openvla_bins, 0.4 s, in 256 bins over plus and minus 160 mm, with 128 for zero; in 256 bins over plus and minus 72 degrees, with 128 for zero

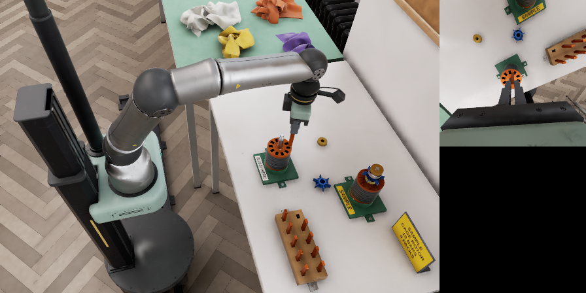R 212 -53 1003, 0 61 79, -17 78 -61, 7. Base. Camera 976, 0 -61 -79

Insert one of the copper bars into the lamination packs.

127 129 142 128 124 123 0 128 128 128
